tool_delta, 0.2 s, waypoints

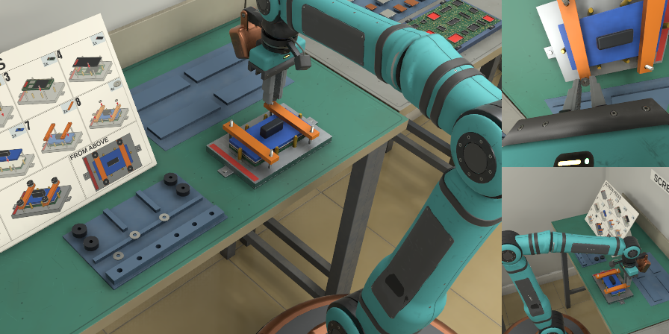R 103 917 1200, 0 100 0, -72 0 -69, 17. Camera 984, 4 68 73, 100 -6 0

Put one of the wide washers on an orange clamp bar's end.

R500500509500500500495
